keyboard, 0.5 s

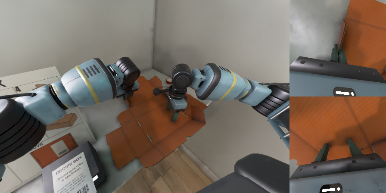R 132 376 312, 0 100 0, -14 0 99, 60. L -107 341 395, -22 91 35, 84 -1 55, 2. Base. Head -19 40. Camera 391, 0 65 76, 100 0 0

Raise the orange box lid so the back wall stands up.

L> d18 r49 s31 i17 j11 x2
